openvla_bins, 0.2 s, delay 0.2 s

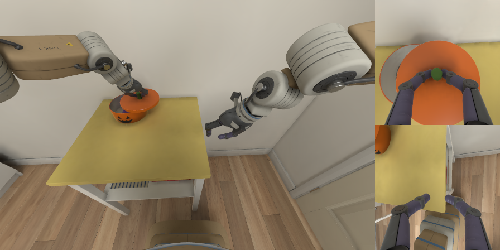R 98 35 451, -33 43 84, 94 22 25, 30, tips 0 -23 146, 0 23 146. L -238 -146 634, -3 11 99, 100 -4 4, 12, tips 0 14 145, 0 -15 146. Base. Head 0 46. Camera 480, 0 -69 -72

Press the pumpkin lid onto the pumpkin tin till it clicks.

128 128 128 128 128 128 61 128 128 128 128 128 128 108 126 132 128 128 128 0 128 128 128 128 128 128 128 128 128 128 128
